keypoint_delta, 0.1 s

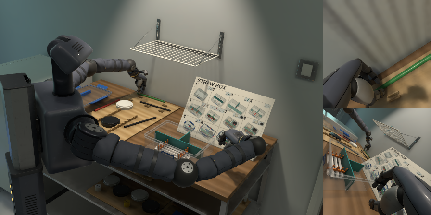R 314 789 1307, -16 87 47, -29 -50 82, 26, tips 15 26 124, 24 67 125, 6 67 125, -10 40 66, -22 39 59. L -75 871 2058, 0 100 0, -54 0 -84, 5, tips 15 -32 125, 16 -62 125, 6 -44 75, -10 -40 66, -21 -39 60. Base. Camera 1705, 3 43 90, 100 -6 0

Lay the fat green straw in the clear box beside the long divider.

R500500500501502496499498504t500500500i501501500m500500500r500500500l500500500 L500509500503501504498501496i500501500m500500500r500500499l501500500 B500500500
